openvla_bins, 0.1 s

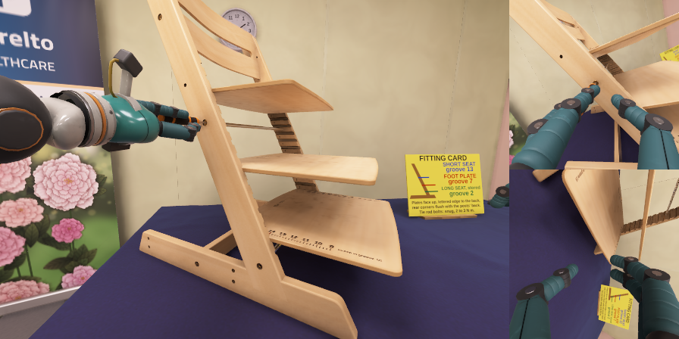R 389 77 307, -25 37 90, -16 -93 34, 46, tips 0 -32 145, 12 31 147, -12 31 146. L -140 -90 383, 30 -21 93, 88 43 -19, 30, tips 0 34 146, 12 1 153, -12 -28 147. Base. Head 0 9. Camera 361, 0 -99 -15

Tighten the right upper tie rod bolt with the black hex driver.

128 128 128 128 128 128 93 128 128 128 128 128 128 128 128 128 128 128 128 128 128 128 57 128 128 128 128 128 128 128 128 128 128 128 128 128 128
